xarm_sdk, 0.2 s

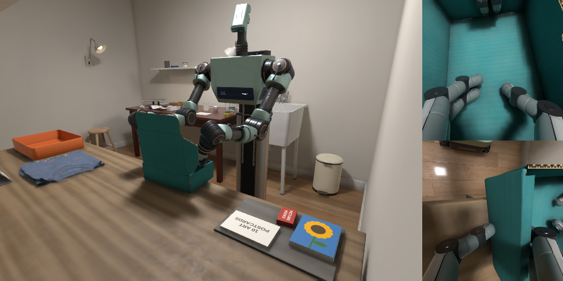R 595 -114 822, -3 42 -91, -4 91 42, 3, tips 0 -5 141, 12 16 145, -12 16 147. L 592 51 822, 7 -55 -83, -99 6 -12, 28, tips 0 22 144, 12 -22 146, -12 -26 146. Base. Camera 1211 644 1230, -77 -57 -29, -59 80 -2
right.set_servo_cartesian([594.6, -114.0, 821.7, 155.0, -0.6, -177.4])
right.set_gripper_position(23)
right.move_thumb(0.0, -4.6, 141.0)
right.move_index(11.5, 16.2, 145.0)
right.move_middle(-11.5, 15.6, 146.9)
left.set_servo_cartesian([592.3, 50.8, 821.8, -171.9, -32.5, -97.8])
left.set_gripper_position(191)
left.move_thumb(0.0, 21.8, 144.4)
left.move_index(11.5, -21.8, 145.8)
left.move_middle(-11.5, -25.6, 145.6)
base.move(0.0, 0.0, 0.0)

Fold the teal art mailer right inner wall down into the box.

right.set_servo_cartesian([596.3, -116.0, 824.2, 154.7, -0.4, -177.5])
right.set_gripper_position(0)
right.move_thumb(0.0, 9.9, 132.8)
right.move_index(11.5, 0.8, 138.4)
right.move_middle(-11.5, -7.7, 135.6)
left.set_servo_cartesian([590.7, 47.2, 830.4, -173.4, -34.8, -96.7])
left.set_gripper_position(336)
left.move_thumb(0.0, 38.1, 145.6)
left.move_index(11.5, -36.2, 146.8)
left.move_middle(-11.5, -38.0, 147.2)
base.move(0.1, 0.0, 0.0)
